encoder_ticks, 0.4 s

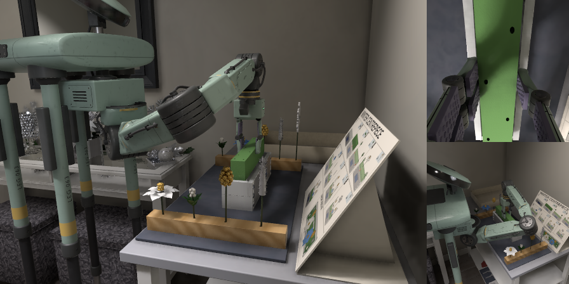R joints 31 105 -65 120 116 -103 -4, 535 200 143, 0 0 -100, 99 17 0, 39. Torso joints 605. Base. Camera 899 -707 383, -46 86 -22, 88 47 -3
2398,3243,1311,3414,3369,875,2001,39,605,0,0,2048

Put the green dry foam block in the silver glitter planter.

2401,3216,1281,3443,3334,895,2009,36,605,0,0,2048
